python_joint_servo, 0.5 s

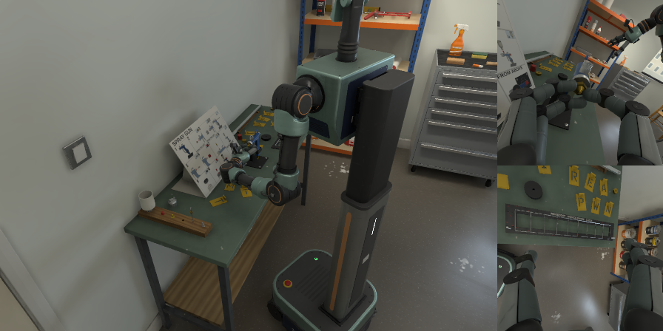R joints 7 41 123 28 -97 73, 509 -390 264, 48 -16 -86, 46 -79 40, 126, tips 0 -75 146, 12 74 147, -12 74 147. L joints -7 6 87 101 -65 12, 469 67 159, 43 -90 0, -83 -40 38, 0, tips 0 12 129, 12 -12 131, -12 2 126. Torso joints 792. Base. Camera -547 962 979, 62 -54 -57, -67 -74 -3
right.servo_j([0.121, 0.707, 2.142, 0.493, -1.692, 1.276])
right.gripper.move(0.126)
right.move_thumb(0.000, -0.075, 0.146)
right.move_index(0.012, 0.074, 0.147)
right.move_middle(-0.012, 0.074, 0.147)
left.servo_j([-0.121, 0.113, 1.525, 1.762, -1.139, 0.207])
left.gripper.move(0.000)
left.move_thumb(0.000, 0.012, 0.129)
left.move_index(0.012, -0.012, 0.131)
left.move_middle(-0.012, 0.002, 0.126)
torso.move(0.792)
base.move(0.000, 0.000, 0.000)

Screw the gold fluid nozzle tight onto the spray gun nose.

left.servo_j([-0.089, 0.120, 1.473, 1.806, -1.167, -0.882])
left.move_thumb(0.000, 0.001, 0.122)
left.move_index(0.012, 0.003, 0.123)
left.move_middle(-0.012, 0.003, 0.125)
